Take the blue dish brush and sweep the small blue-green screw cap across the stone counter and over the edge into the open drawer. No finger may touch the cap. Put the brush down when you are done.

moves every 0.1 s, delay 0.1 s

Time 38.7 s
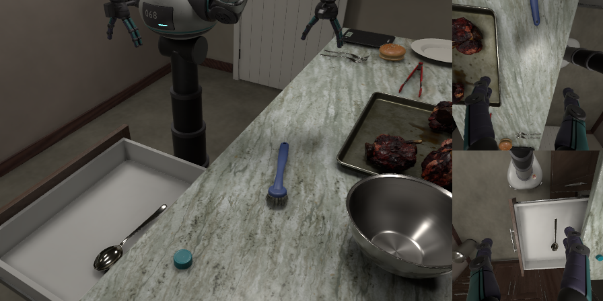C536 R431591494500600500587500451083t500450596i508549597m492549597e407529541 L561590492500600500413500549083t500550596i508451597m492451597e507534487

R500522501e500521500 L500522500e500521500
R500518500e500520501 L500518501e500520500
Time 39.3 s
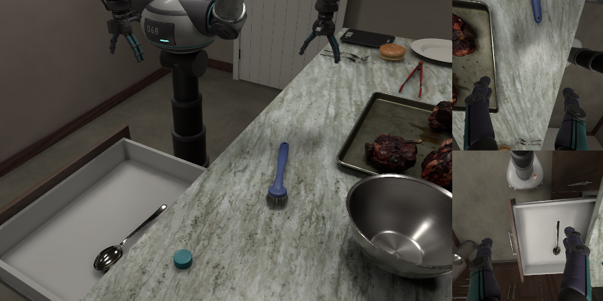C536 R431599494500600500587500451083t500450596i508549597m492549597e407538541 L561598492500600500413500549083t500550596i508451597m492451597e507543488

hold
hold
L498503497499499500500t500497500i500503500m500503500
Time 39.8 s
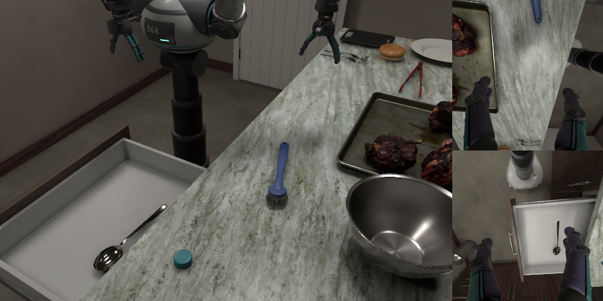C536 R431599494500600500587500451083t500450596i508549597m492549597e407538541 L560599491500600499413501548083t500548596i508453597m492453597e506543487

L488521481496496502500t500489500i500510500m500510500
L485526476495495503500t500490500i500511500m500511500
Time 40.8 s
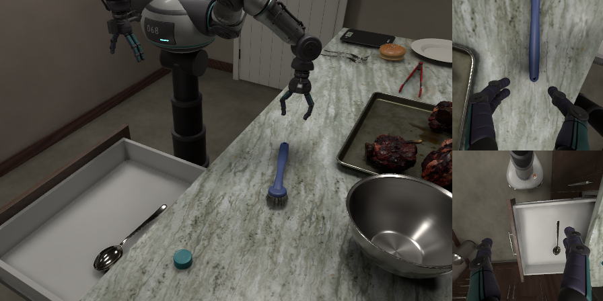C536 R431599494500600500587500451083t500450596i508549597m492549597e407538541 L542630461493597476404500528038t500527596i508478596m492478596e503554478

L486523478495495501500t500500499i500496501m500496501e498514492
L490516485496496501500t500499500i500497500m500497500e500510495
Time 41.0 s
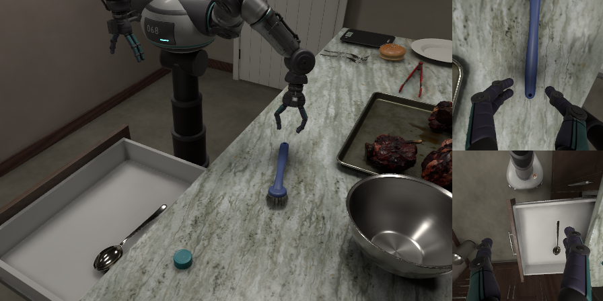C536 R431599494500600500587500451083t500450596i508549597m492549597e407538541 L539636456493596472403500523041t500528596i508475597m492475597e503557476

L494510491497498501500t500499500
hold
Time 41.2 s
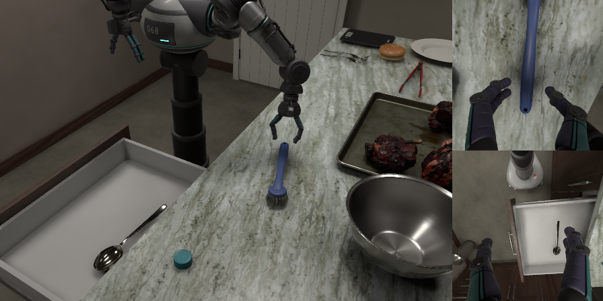C536 R431599494500600500587500451083t500450596i508549597m492549597e407538541 L537639453493595469402500521041t500527596i508474597m492474597e503559475

L500501499
hold
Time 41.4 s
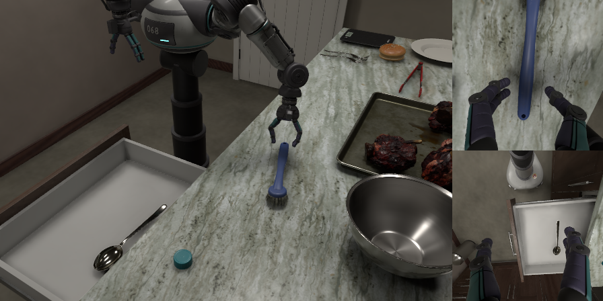C536 R431599494500600500587500451083t500450596i508549597m492549597e407538541 L537640452493595468402500521042t500527596i508474597m492474597e503559475

hold
L500503499t500498500i500502500m500502500
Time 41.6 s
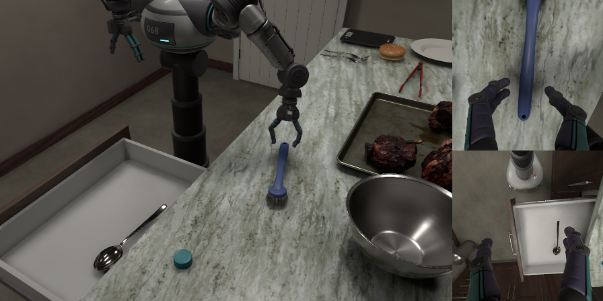C536 R431599494500600500587500451083t500450596i508549597m492549597e407538541 L537640452493595468402500521042t500527596i508473597m492473597e503559475

L499507497t500495500i500505500m500505500
L499513496
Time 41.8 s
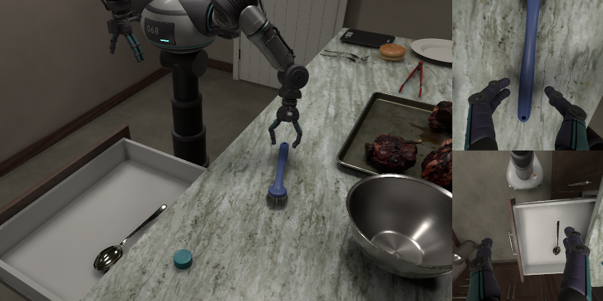C536 R431599494500600500587500451083t500450596i508549597m492549597e407538541 L536642451493595468402500521039t500525596i508475597m492475597e504560475

L499518494t500499500i500501500m500501500
L499519494t500492498i500506499m500506499
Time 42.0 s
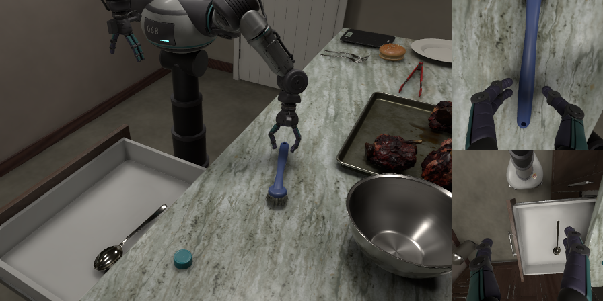C536 R431599494500600500587500451083t500450596i508549597m492549597e407538541 L536646450493595468402500521034t500523596i508477597m492477597e505563473

L499517495t500498500i500502500m500502500
L499512496t500495500i500505500m500505500
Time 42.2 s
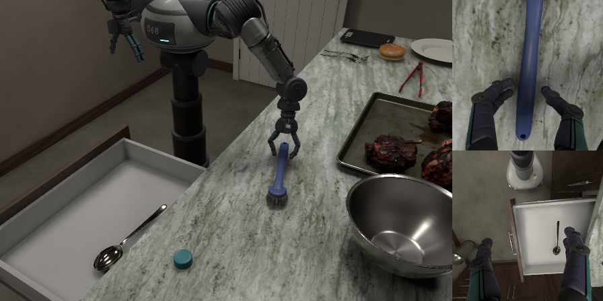C536 R431599494500600500587500451083t500450596i508549597m492549597e407538541 L536650449493595468402500521028t500519595i508480596m492480596e506566472

L499507498t500496500i500504500m500504500
L500503499t500495500i500505500m500505500
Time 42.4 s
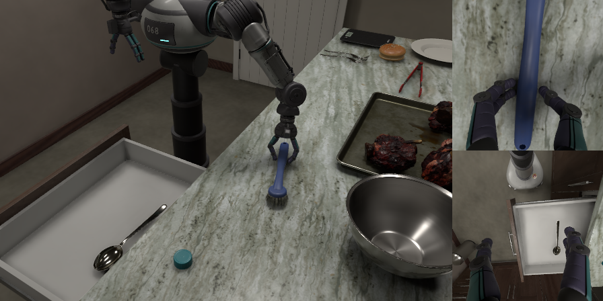C536 R431599494500600500587500451083t500450596i508549597m492549597e407538541 L536652448493595468402500521025t500518596i508482597m492482597e506567472

Lt500495500i500505500m500505500
Lt500501500i500505500m500500501
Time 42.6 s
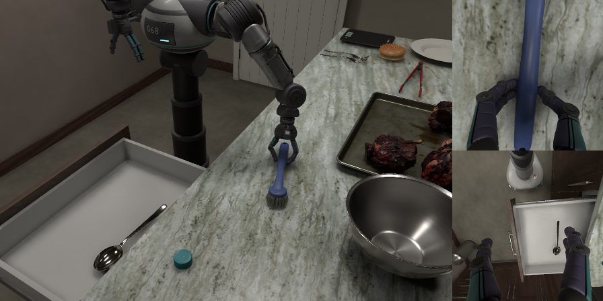C536 R431599494500600500587500451083t500450596i508549597m492549597e407538541 L536652448493595468402500521022t500516596i508484597m492483597e506567472

Lt500496499i500503499m500503499
Lt500486495i500509497m500510497
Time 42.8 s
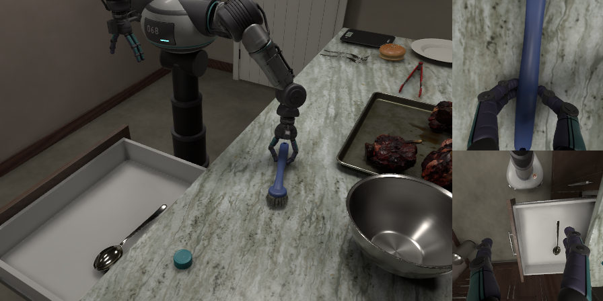C536 R431599494500600500587500451083t500450596i508549597m492549597e407538541 L536652448493595468402500521022t500517596i508484597m492483597e506567472

Lt500478489i500515494m500517493
Lt500477488i500517493m500518493
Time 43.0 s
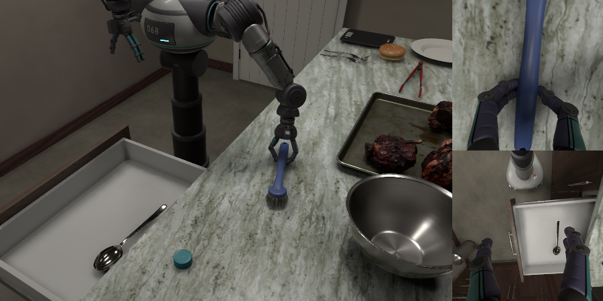C536 R431599494500600500587500451083t500450596i508549597m492549597e407538541 L536652448493595468402500521019t500515596i508485597m492484597e506567472

Li500518492m500519492
hold
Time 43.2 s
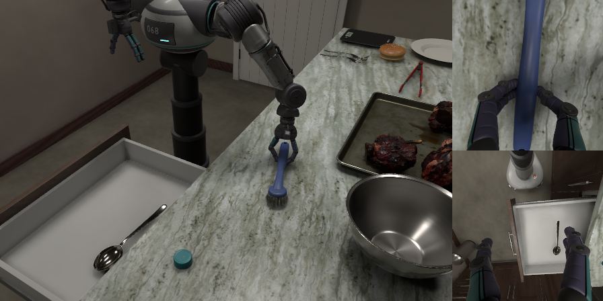C536 R431599494500600500587500451083t500450596i508549597m492549597e407538541 L536652448493595468402500521018t500514595i508485596m492484597e506567472

hold
L500496500i500518493
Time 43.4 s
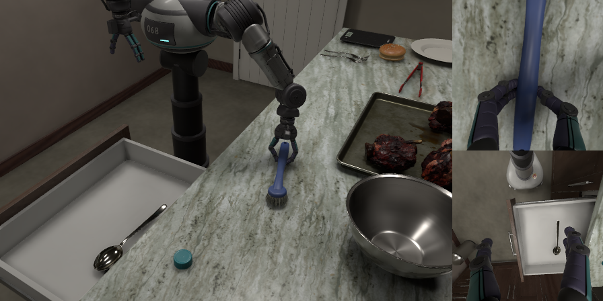C536 R431599494500600500587500451083t500450596i508549597m492549597e407538541 L536652448493595468402500521018t500514595i508485596m492484597e506567472

L500492500500499500500
L499486500
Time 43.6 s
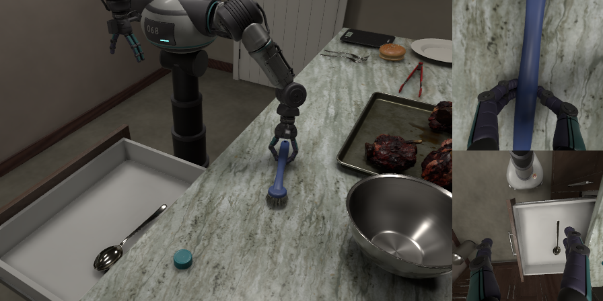C536 R431599494500600500587500451083t500450596i508549597m492549597e407538541 L536650448493595468402500520018t500514595i508485596m492484597e506566472

L497481498499499500500
L492481491498498500500e486490503
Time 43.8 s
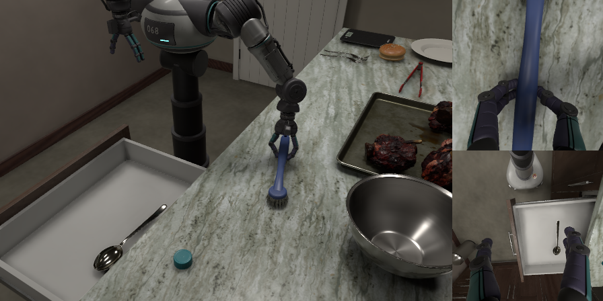C536 R431599494500600500587500451083t500450596i508549597m492549597e407538541 L535646447493594468402500520018t500514595i508485596m492485596e504563473

L486483484m500516494
L478488475499498500500
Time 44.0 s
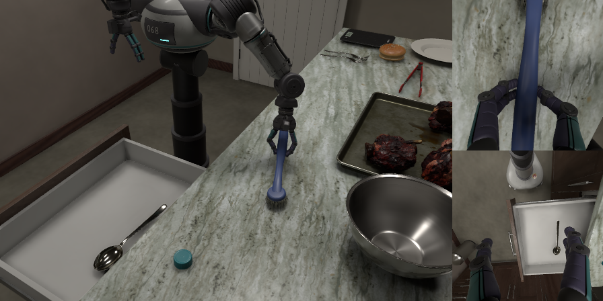C536 R431599494500600500587500451083t500450596i508549597m492549597e407537541 L532642444494594467402500518017t500514595i508485597m492486596e500561474

L473493468498497500500
L470495465498497500500i500519491
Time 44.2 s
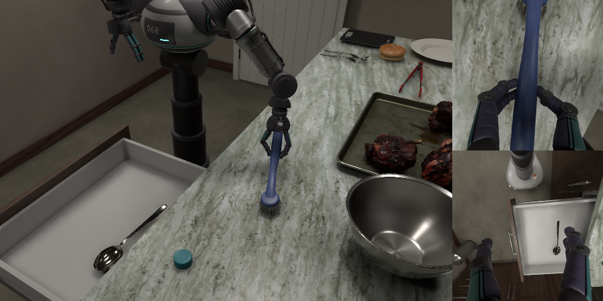C536 R431599494500600500587500451083t500450596i508549597m492549597e407538541 L526641437495594465401500516017t500514595i508485597m492486596e496562474

L468496463498498501500e477513498
L468496463498498501500
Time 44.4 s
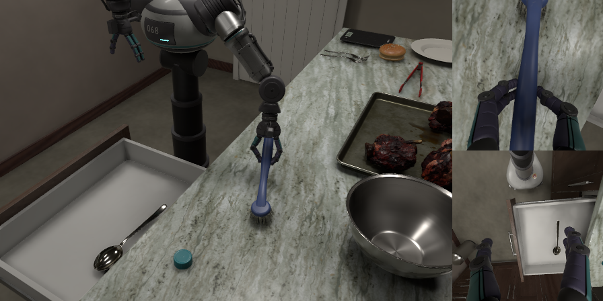C536 R431599494500600500587500451083t500450596i508549597m492549597e407538541 L519640428495593464401500514017t500514595i508485597m492486596e491564473

L468496463498497500500
L469497463498497500500
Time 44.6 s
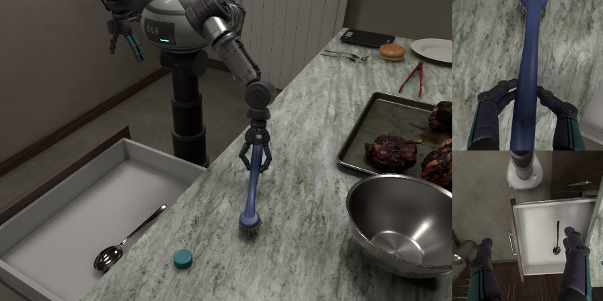C536 R431599494500600500587500451083t500450596i508549597m492549597e407538541 L512639420496593463401500512017t500514595i508485596m492486596e486568473

L470498464498497501500
L472500466498497501500
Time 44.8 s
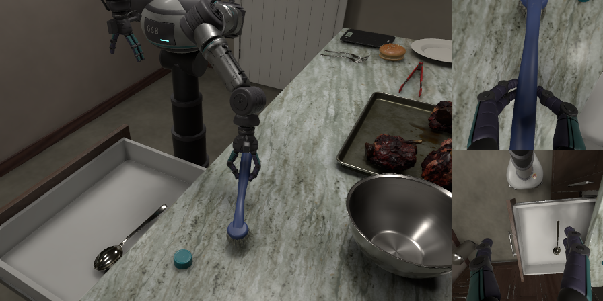C536 R431599494500600500587500451083t500450596i508549597m492549597e407538541 L505639412496592462401500510017t500514595i508485596m492486596e484573472

L474503470498497500500
L479506476498498500500
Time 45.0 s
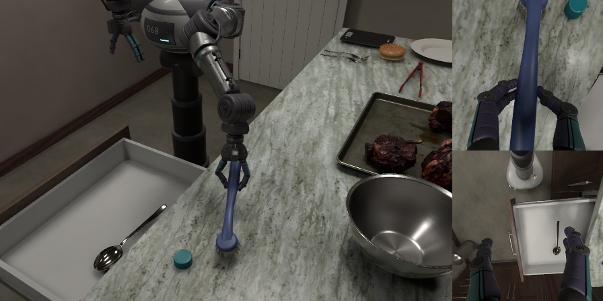C536 R431599494500600500587500451083t500450596i508549597m492549597e407538541 L500640405497592461400500508017t500514595i508485596m492486596e484580471

L484508482498498500500
L490507489
